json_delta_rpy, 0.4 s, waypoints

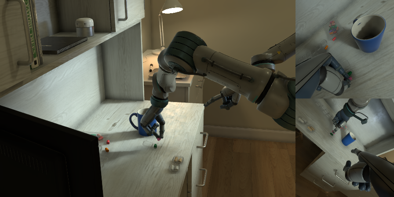R 514 17 869, 10 -12 -99, 73 69 -1, 0, tips 25 79 94, 27 140 92, 5 29 74, -8 26 69, -19 28 65. L 596 288 800, -20 -31 -93, -52 -77 37, 0, tips 15 -38 122, 17 -52 120, 7 -33 70, -8 -29 64, -17 -31 57. Camera -447 855 1390, 84 -42 -35, -46 -89 -3

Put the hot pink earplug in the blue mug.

{"right": {"position": {"x": -0.1, "y": 0.0, "z": 0.0}, "thumb": {"thumb_x": 0.5, "thumb_y": -0.2, "thumb_z": 0.1}, "index": {"index_x": 0.0, "index_y": 0.0, "index_z": -0.1}, "middle": {"middle_x": 0.0, "middle_y": 0.2, "middle_z": 0.5}, "ring": {"ring_x": -0.4, "ring_y": 0.1, "ring_z": 0.4}, "little": {"little_x": 0.9, "little_y": 0.2, "little_z": 0.0}}, "left": {"position": {"x": 29.5, "y": -4.6, "z": 69.2}, "rotation": {"roll": 4.5, "pitch": -4.7, "yaw": -5.2}, "grip": 0.01, "thumb": {"thumb_x": 1.1, "thumb_y": -9.7, "thumb_z": -3.8}, "index": {"index_x": 1.1, "index_y": 7.9, "index_z": -3.1}, "middle": {"middle_x": -0.1, "middle_y": -0.1, "middle_z": 0.3}, "ring": {"ring_x": -0.8, "ring_y": -0.4, "ring_z": -0.8}, "little": {"little_x": 1.5, "little_y": -0.1, "little_z": 0.9}}}
